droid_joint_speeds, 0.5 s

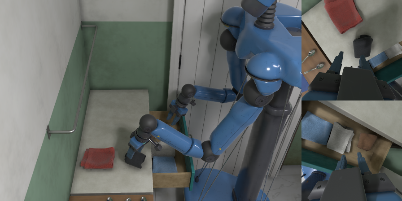R joints -12 -25 133 -4 -88 -24, 350 -176 801, 35 0 -94, 54 -81 21, 35. L joints -3 17 110 9 -111 -36, 560 160 906, 27 -16 -95, -67 -74 -7, 52. Torso joints 626. Base. Camera 543 1187 2014, -4 -79 -62, -100 4 2

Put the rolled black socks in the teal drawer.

[0.11, -0.35, 0.20, 0.26, 0.16, -0.80, 0.66, 0.01, 0.06, -0.19, 0.11, -0.01, 0.26, 0.42, 0.000, 0.000, 0.000, 0.000]
